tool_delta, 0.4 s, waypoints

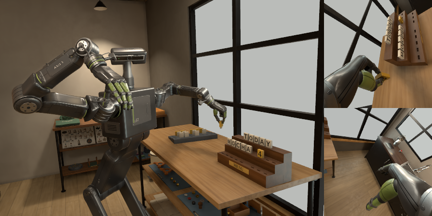R -159 101 794, 0 100 0, 84 0 -54, 96, tips 15 -12 123, 21 106 124, 4 106 125, -13 107 122, -28 104 102. L 374 340 1515, 17 97 17, -84 5 53, 1, tips 15 -34 124, 18 -55 126, 7 -45 62, -10 -43 56, -22 -42 51. Base. Camera 566, -1 15 99, 100 6 0

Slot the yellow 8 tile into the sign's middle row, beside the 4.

R499499500500500500500t500500500 L499501500500500500499t503486495i501514494m500500500r500500500l500500500 B516486448
